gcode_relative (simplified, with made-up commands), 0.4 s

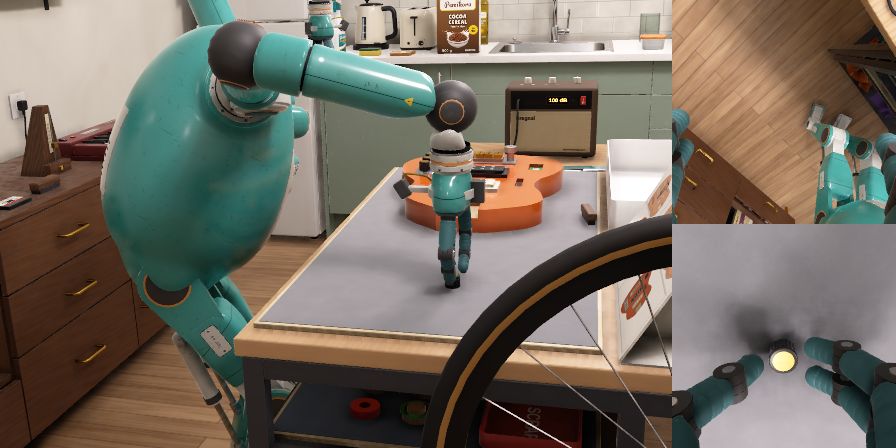R 304 -636 898, 2 3 -100, 45 89 4, 29, tips 0 -23 145, 12 22 146, -12 23 146. L 289 452 1054, 0 0 -100, 34 -94 0, 126, tips 0 75 145, 12 -74 147, -12 -74 147. Base. Camera -38 -1761 1324, 15 95 -29, 99 -17 -4

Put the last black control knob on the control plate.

T1 G91 G1 X-0.1 Y0.3 Z-6.3 A0.0 B0.0 C0.0 S22.7
T1 M100 (thumb) 0.0 6.1 -0.5
T1 M100 (index) 0.0 -5.2 -0.5
T1 M100 (middle) 0.0 -5.0 -0.6
